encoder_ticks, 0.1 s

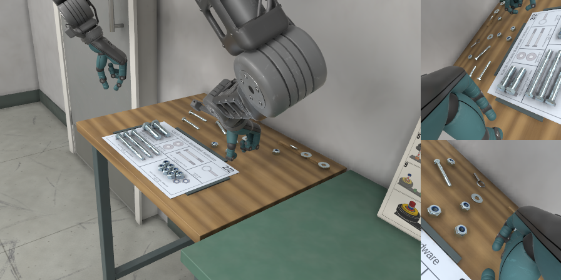R joints 17 46 -76 105 -12 -48 75, 357 -141 28, 2 0 -100, 96 26 2, 17, tips 17 24 106, 17 69 108, 7 43 74, -10 40 66. L joints -11 83 -63 137 -17 -37 69, 182 246 129, -8 5 -100, -84 54 9, 4, tips 15 -33 124, 16 -61 126, 6 -44 74, -10 -40 66. Torso joints 531. Base. Camera -296 -847 568, 55 70 -46, 80 -59 5
2242,2571,1178,3239,1915,1506,2898,17,17,24,106,17,69,108,7,43,74,-10,40,66,1922,2993,1329,3606,1850,1625,2832,4,15,-33,124,16,-61,126,6,-44,74,-10,-40,66,531,0,0,2048

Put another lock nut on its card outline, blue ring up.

2284,2540,1199,3177,1965,1508,2902,17,17,24,106,17,69,108,7,43,73,-10,40,66,1923,2992,1329,3605,1851,1626,2830,4,15,-33,124,16,-60,126,6,-44,74,-10,-41,65,531,0,0,2048
